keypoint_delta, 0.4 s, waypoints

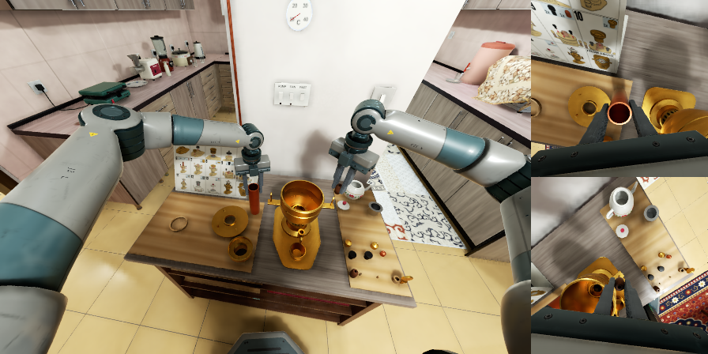R 259 457 437, 0 100 1, 61 0 -79, 21. L -51 561 516, -1 100 0, 98 1 21, 46. Camera 1511, 0 68 73, 100 0 0

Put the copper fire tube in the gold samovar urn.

R494508497513500484488500517 L500500500490500498510500502
